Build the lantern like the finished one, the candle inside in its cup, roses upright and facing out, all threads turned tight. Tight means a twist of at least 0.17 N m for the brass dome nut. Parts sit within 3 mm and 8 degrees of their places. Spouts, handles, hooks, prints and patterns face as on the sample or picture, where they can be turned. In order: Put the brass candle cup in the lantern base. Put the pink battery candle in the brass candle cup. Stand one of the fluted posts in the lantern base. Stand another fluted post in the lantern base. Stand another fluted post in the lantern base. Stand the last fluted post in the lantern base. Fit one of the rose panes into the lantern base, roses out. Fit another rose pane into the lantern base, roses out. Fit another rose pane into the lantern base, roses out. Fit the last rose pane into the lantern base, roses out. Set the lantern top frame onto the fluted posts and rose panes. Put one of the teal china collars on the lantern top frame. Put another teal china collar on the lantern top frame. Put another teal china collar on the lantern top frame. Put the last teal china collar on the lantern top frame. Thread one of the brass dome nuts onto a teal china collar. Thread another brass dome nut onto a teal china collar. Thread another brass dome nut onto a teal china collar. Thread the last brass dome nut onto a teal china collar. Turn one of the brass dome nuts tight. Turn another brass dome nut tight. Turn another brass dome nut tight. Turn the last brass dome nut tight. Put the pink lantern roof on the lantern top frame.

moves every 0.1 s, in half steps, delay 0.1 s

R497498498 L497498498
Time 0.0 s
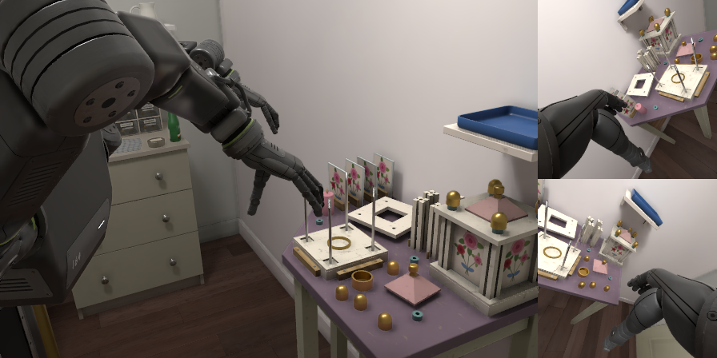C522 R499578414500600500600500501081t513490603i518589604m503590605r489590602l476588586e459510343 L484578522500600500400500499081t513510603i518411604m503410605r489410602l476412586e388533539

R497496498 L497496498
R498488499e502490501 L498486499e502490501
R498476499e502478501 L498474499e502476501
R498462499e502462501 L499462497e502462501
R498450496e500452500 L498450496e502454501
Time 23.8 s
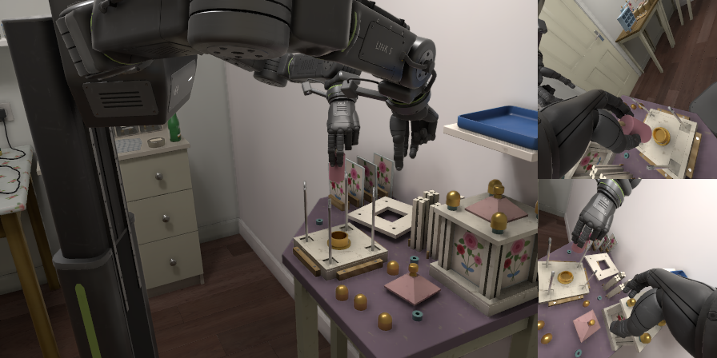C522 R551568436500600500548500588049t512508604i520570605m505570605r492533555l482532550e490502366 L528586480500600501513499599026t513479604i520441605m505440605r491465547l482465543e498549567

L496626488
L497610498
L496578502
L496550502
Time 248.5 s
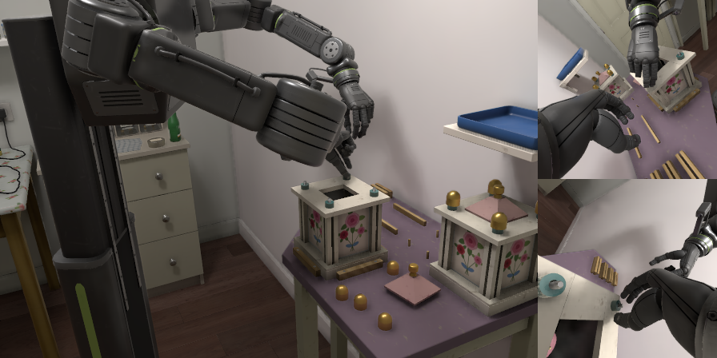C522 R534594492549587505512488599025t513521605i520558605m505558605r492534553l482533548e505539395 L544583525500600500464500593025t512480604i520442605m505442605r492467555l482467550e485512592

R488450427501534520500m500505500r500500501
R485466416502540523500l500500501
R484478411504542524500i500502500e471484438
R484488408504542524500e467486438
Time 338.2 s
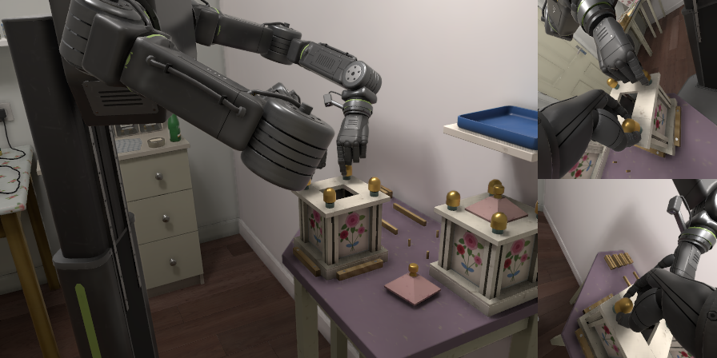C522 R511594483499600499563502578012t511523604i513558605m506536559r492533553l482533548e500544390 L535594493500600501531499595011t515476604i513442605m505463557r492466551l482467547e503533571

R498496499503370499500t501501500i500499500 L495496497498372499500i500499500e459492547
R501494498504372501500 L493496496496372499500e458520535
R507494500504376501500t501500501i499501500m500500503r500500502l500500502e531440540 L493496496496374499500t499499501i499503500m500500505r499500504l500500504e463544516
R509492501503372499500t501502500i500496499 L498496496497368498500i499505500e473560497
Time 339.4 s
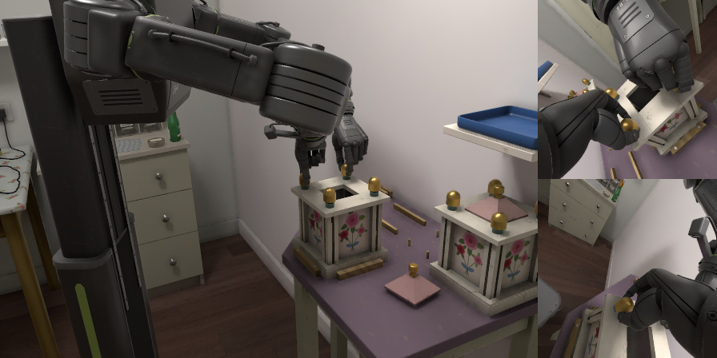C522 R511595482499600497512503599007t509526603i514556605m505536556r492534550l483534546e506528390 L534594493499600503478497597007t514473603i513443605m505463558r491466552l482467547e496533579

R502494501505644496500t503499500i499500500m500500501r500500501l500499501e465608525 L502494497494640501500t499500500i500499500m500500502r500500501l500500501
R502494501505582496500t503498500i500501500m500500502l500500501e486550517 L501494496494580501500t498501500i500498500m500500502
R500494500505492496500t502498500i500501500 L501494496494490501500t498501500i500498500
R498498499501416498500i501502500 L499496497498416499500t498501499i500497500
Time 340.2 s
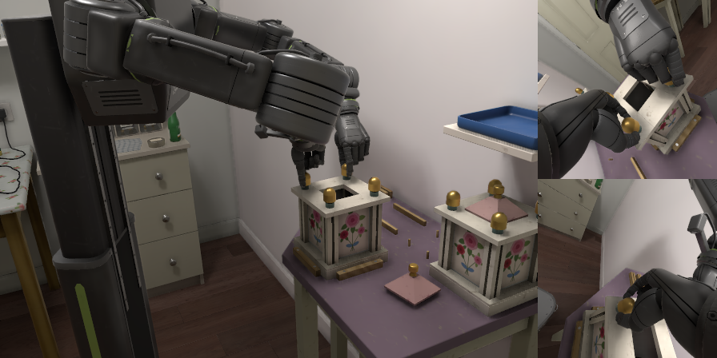C522 R510595482499600497510503599012t511523603i514558605m505536557r492534551l482533546e505530389 L535594494500600503475497597012t514476603i513440605m505463559r492466553l482467548e498531578

R506494502504374501500t502498501i499501500 L498496496497370498500i500504500
R501492503504392501500t502504500i500495499m500500503l500500502 L502494497498388496500i500499500
R496494502506468502500t501512497i501487497m500501498r500501499l501501498 L504494498498466496500t500499500i500504499
R497496501503548499500t502519494i503480494m500500497r500500497 L501498498498548496500t500492498i501511498m500500498r500499498l501500499
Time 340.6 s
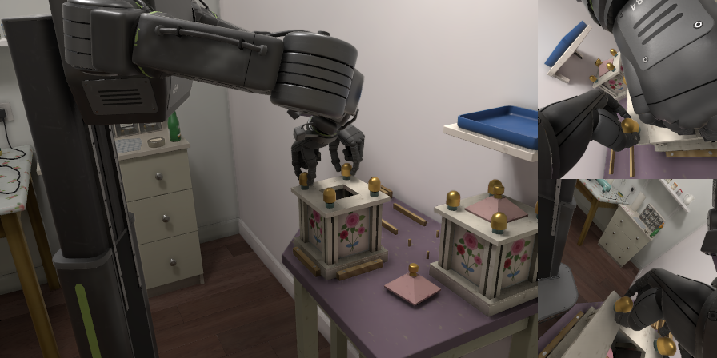C522 R512594482501600498448502586011t513523604i513558605m505536562r492533555l482533550e509525396 L535594493498600501422498562012t513476604i513440605m505463562r492466555l482467550e493539579

R497498498500600500500t501515495i502485495e493468464 L498500499498600499500t501484495i502518495m500500497r500500497l501500498
R494496498502614501500t502516494i502484494m500500497r500500498l500500498e477516451 L500498500498616499500t502482494i503519494
R493496500504622501500t502516494i501482494r500500498 L502496501498624499500t502483494i503520493m500500497r500500498l500500498
R494496501504632498500t503514495i501485495m500500498 L503496499498632499500t502486496i503518495m500500498r500500498
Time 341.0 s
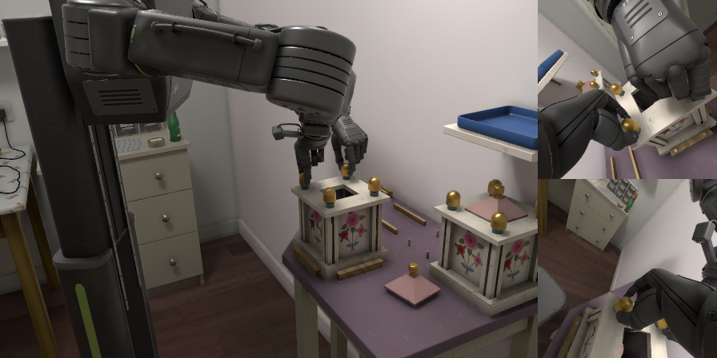C522 R511594482500600497496503600008t511525603i514556605m505537558r492534552l482534547e508523392 L535594493499600502462498593007t513473603i513443605m505463559r492466553l482467548e495534580

R499496502503642495500t503506499i501494499m500500501r499500500 L499496497497638501500t500494498i501507498m500500499r500500499
R502494501503642495500t502499500i501500500m500500502r500500501l500500501 L499494497494636501500t498500500i500499500m500500502r500500501l500500501
R504494501505574496500t502498500i501501500 L498494496494570501500t498501500m500500502
R503496499504484498500t501498500i500502500 L498496496496482502500t499502500i500498500e495496508
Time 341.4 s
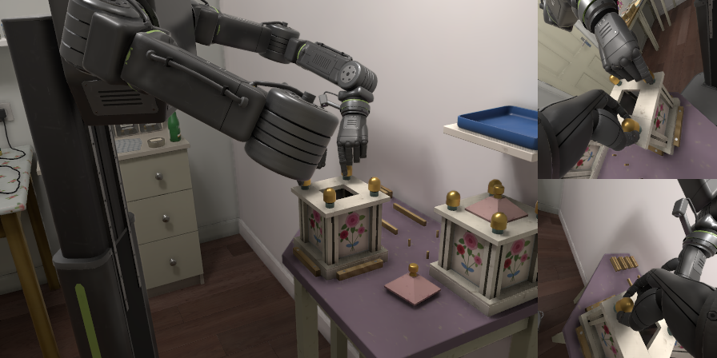C522 R511594483498600498566502575010t511524604i514557605m505537558r492533552l482533547e501541390 L535594493501600501536499593010t513475604i512442605m506464559r492466552l482467548e502533573

R498498499501412498500 L499498497500410500500
R497498498500378500500i500499500 L498498499500378500500i500499500
R498496499503370499500 L495496497498372499500i500501500e459500545
R504494498504374501500 L493496496496372499500
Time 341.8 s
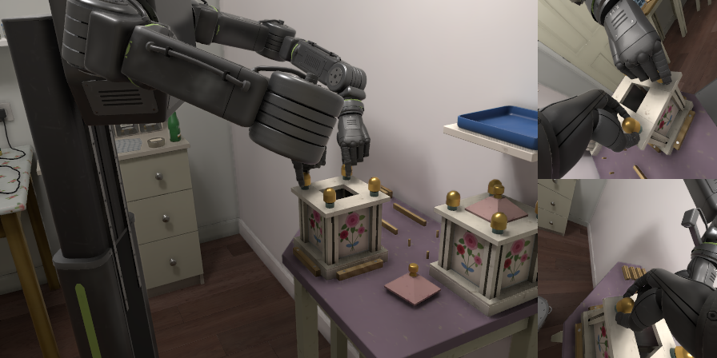C522 R510595482499600497526503596012t512523603i514559605m505537559r492534552l482533547e503536388 L535594494500600503492497600012t513476604i513440605m506463560r492466553l482467548e499531576

R507494500504374501500t500499500 L495496497497372498500
R506494502504370501500 L499496497497366498500
R499492504505382503500 L502494497496380495500i500502500
R496492502505420503500 L502492497496418495500
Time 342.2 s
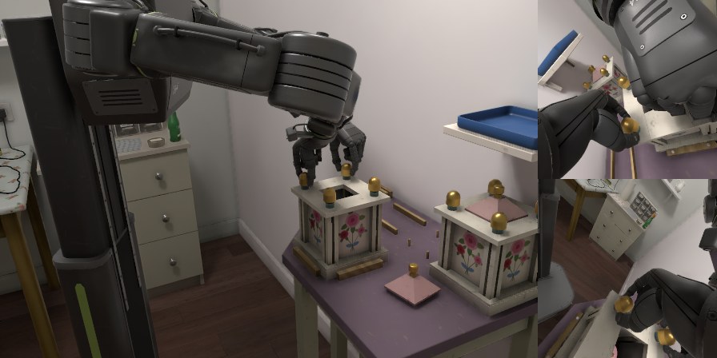C522 R512595482501600497456503590013t511522604i514559605m505537559r492534552l482533547e509525394 L534594493498600502427497568012t513476604i513440605m506463560r492466553l482467548e494537579

R494494501i500497499 L501494498
hold
Ri500499500
hold
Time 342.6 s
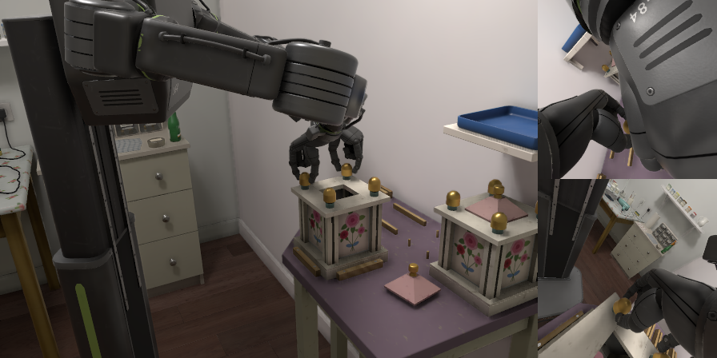C522 R511594483500600500434500575013t511522604i514557604m505537559r492534552l482533547e510528399 L535594493500600499412500547012t512477604i513441605m506463560r492466553l482467548e493542577

Rt501498501i498501501m500500504r499500504l500499503 Lt500502500i500502500m500500503r500500503l500500502
R498500499500504500500i498498501 L498500499500504500500i500504500
R498500499500510500500i499497500 L498500499500510500500t500501500i500501500r500500502
R498502496500544500500t501508499i501493498m499500500r500501500e495486475 L497502498502544501500t501492499i501507499m500500499r500500499l501500500
R499502497498582499500t502517496i503486495m500500497r500500498l501501498 L497502498502584501500t501485496i502514496m500500497r500500497l501500498
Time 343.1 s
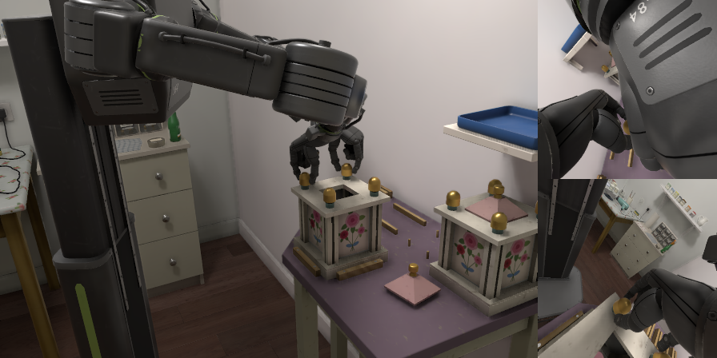C522 R511594483500600500436500577014t512520604i512557606m506536562r491533556l482533550e510528399 L535594493500600500413500549013t512479604i512443605m506464562r492466556l482467550e493542577

R499500494499610497500t502522493i503480492 L497500498500610500500t501485496
R495500497503618499500t503519494m500500497r500500497e478506450 L500498500498618499500t501486496i502517495m500500497r500500497l500500498
R492498497504622501500i503479493m500500497l500500498e461564446 L500498500498622499500t501485495i503519493m500500497l500500498
R494498498504630501500i504480493r500500498 L503496499498628499500t501484495r500500498
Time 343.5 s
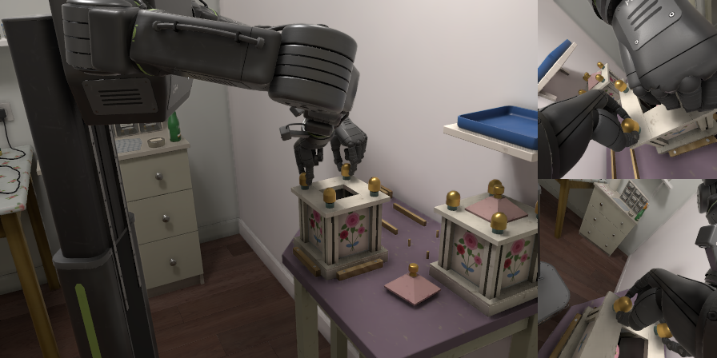C522 R512594483501600497483503598009t511525604i512555605m505537559r491534553l482533548e508523392 L535594493499600502450498587008t513474603i512443605m506463559r492466553l482467548e495534580

R496496499504640498500t503509498i501490497m500500499 L499496497497636501500t500492498i502510497m500500499r500500499
R497496501505646496500t502500500i499500500m500500502r500500501l500500501 L499496497494642501500t499500500i500499500m500500502r500500501l500500501
R503496499505600496500t502498500 L498494496494596501500t498501500m500500502
R503496499505510496500t501498500i499501500 L498496496494508501500t498502500i500499500
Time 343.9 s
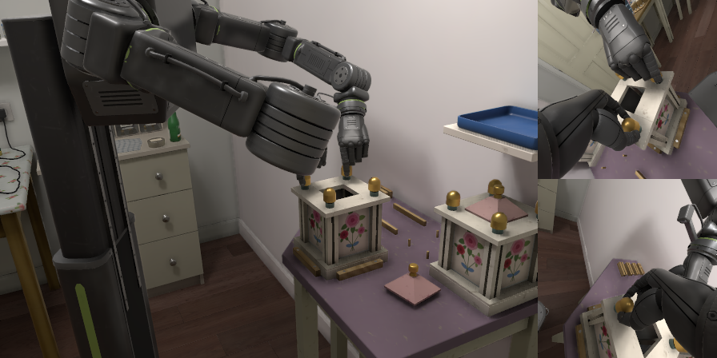C522 R511594483499600498555503584009t509525604i513557605m505537558r492533552l482533547e501542389 L535594494501600502523498597009t515475604i512442605m506464558r492467551l482467547e502532573

R499498497501430498500t501498500i499501500e516442479 L498498496500428500500t499502500i500498500
R497498498500384500500 L496498499500384500500
R497498498500370500500 L494496498500372500500e458498546
R503494499503372499500i500499499 L494496498496372499500
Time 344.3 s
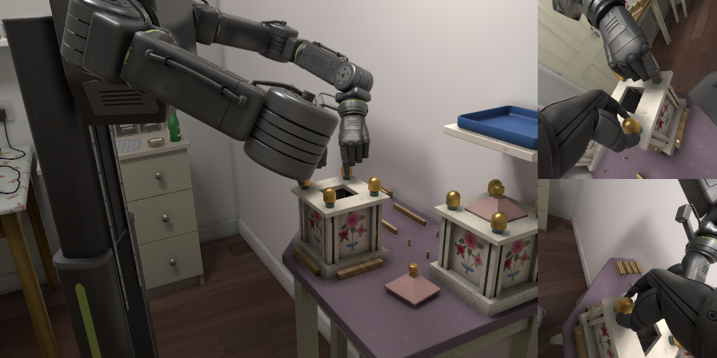C522 R511595482499600498541502591013t511522604i512559605m505537559r492534553l482533548e502538388 L536594493500600502507498600013t513477604i512440605m506463559r492467552l482467548e500532575

R507494500504376501500t502502501i500499500m500500503r500500502l500499502 L496496495497372498500t499498500i500503500m499500503r500500503l500500503
R507494500504372501500t502502500i501496499 L499496494497368498500i500504500
R501494503505384503500t502509498i501489498m500500501r500501500l501500500 L501494496498382496500i500502500
R496494502505458503500t502516495i503482495m500500497r500500498l501501498 L502494497496456495500t500495499i501507499r500499500l501500500
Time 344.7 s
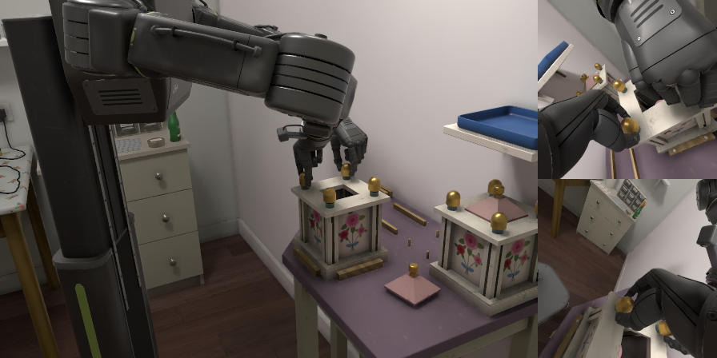C522 R512595482501600497469503595012t512523604i512559605m505536561r492534555l482533549e508526393 L535595493498600502438497579011t513476604i512441605m505464561r492467555l482467550e494536579

R496496499504542501500t502518494i503479493m500500497 L499496497498540496500t502487496i502514496m500500498r500500498l500500498
R497496498501598498500t502516495i503484495m500500497r500500498l500500498e490474457 L498498499498598499500t502484495i502516495l501500498
R491496499503618499500t502515496m500500497r500500498l500500498e474520449 L498496499500620500500t502481493i503518494m500500497r500500497l501500498
R493496500503626499500t502516495i503483495r500500498e459572454 L503496499498628499500t501483494m500500497l501500498
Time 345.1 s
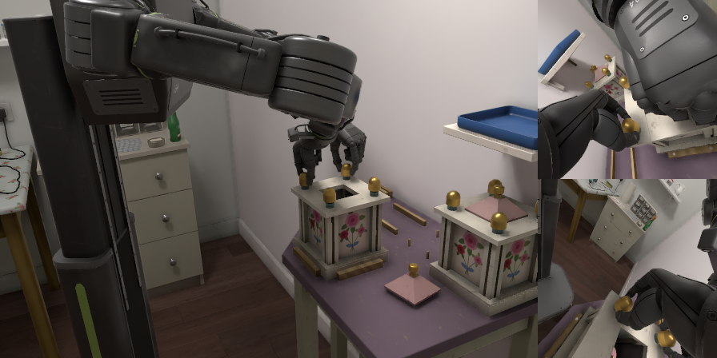C522 R512595482501600498470502595008t512525604i513556605m506536559r492534553l482533547e508526393 L535595493499600501439498579009t513475604i513443605m505464560r492467554l482467549e494536579

R496496499506636499500t503515495i502484495m500500498 L504496498497634498500t501486495i503515495
R500494500504644498500t503506498i500493498m500500501 L502494497496640499500t500494499i500506499m500500501r500500501l499500500
R502494501505642496500t503499500i499500500r500500501l500500501e467602529 L499494494494638501500t499500500i499500500l500500501
R502494501505574496500t503498500i500501500 L499494494494572501500t499501500i499499500
